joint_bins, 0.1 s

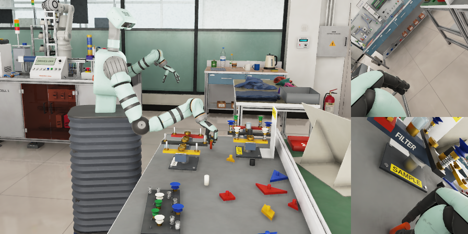R joints 21 20 -1 98 27 -109 85, 508 -354 834, 0 0 -100, 70 -72 0, 3, tips 13 28 105, 13 50 106, 5 36 62. L joints 5 64 24 123 102 -105 45, 400 412 1038, 0 0 -100, -98 17 0, 81, tips 13 10 103, 18 -89 104, 3 -90 105. Torso joints 274. Base. Camera 79 -2085 1382, 14 96 -23, 99 -14 1

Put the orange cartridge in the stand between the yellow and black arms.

128 128 128 128 128 128 128 0 128 132 127 129 127 127 128 128 128 128 128 128 128 128 128 128 255 128 128 128 128 128 128 128 128 128 128 128 128 128
